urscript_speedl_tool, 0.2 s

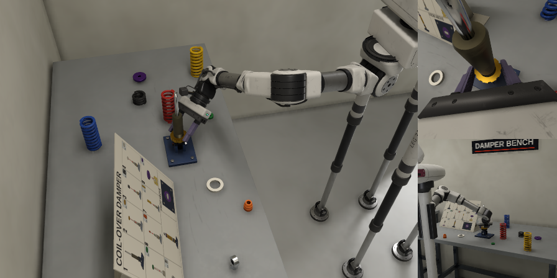R -103 1072 1023, -52 64 -57, -74 0 67, 57. Base. Camera 1937, 0 73 68, 100 0 0

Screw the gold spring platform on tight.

speedl(in_tool([0.002, 0.001, -0.002, -1.13, 0.00, 0.93]), a=5)
rq_move(146)
set_base([0.000, 0.000, 0.00])
